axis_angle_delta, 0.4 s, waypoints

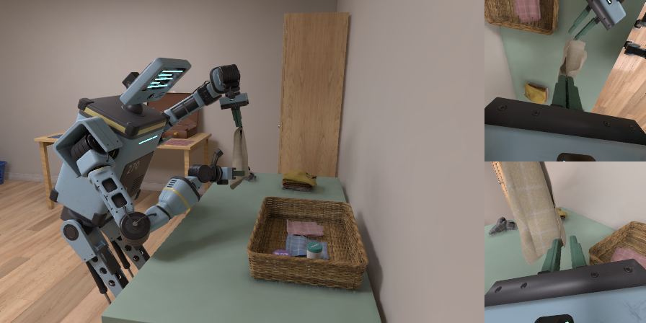R 548 32 205, 58 79 -19, 81 -55 20, 18. L 528 94 404, 19 8 -98, -98 7 -19, 2. Base. Camera 821 -1345 622, -18 95 -25, 98 19 1

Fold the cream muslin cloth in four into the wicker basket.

right position: 0.9 1.1 -0.2
left position: 0.0 0.0 0.0; rotation: -0.29 0.04 -0.96 0.1; gripper: 0.0
